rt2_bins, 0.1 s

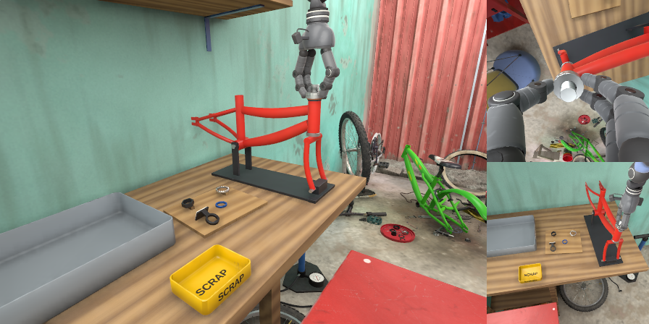R 686 -176 1103, 0 -1 -100, 76 -65 0, 41, tips 0 -33 176, 15 30 178, -15 30 178. Base. Camera 587 673 1169, 35 -88 -32, -93 -35 -4

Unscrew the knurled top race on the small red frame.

0 128 128 128 128 128 126 209 128 120 130 128 133 130 128 134 130 128 128 128
